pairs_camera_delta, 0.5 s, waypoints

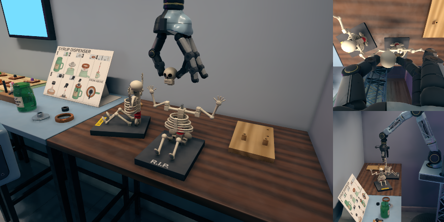R 14 -130 643, -3 92 38, 87 21 -44, 39, tips 0 -33 176, 30 103 174, 0 29 177, -30 96 176. Camera 380, 3 -92 -38

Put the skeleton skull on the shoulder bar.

position x=+25 y=+53 z=-29 rotation rx=-0.4 ry=-2.6 rz=-1.1 grip=-15 thumb thumb_x=+0 thumb_y=+20 thumb_z=-6 index index_x=+0 index_y=+5 index_z=-4 middle middle_x=+0 middle_y=-29 middle_z=-10 ring ring_x=+0 ring_y=+0 ring_z=+0
